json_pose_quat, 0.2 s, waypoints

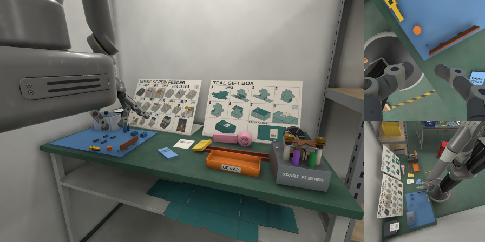R 412 196 933, 0 -1 -100, 86 -51 0, 31, tips 0 -29 176, 30 125 157, 0 26 178, -30 125 157. Base. Camera -99 -325 1130, 87 40 -27, 42 -91 -1
{"arm": {"position": [0.412, 0.196, 0.933], "rotation": [0.003, 0.868, 0.497, -0.002], "gripper": 0.031, "thumb": [0.000, -0.029, 0.176], "index": [0.030, 0.125, 0.157], "middle": [0.000, 0.026, 0.178], "ring": [-0.030, 0.125, 0.157]}, "base": [0.000, 0.000, 0.000]}

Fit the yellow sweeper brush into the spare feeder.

{"arm": {"position": [0.406, 0.239, 0.904], "rotation": [0.000, 0.809, 0.588, 0.001], "index": [0.030, 0.124, 0.158], "ring": [-0.030, 0.125, 0.156]}}
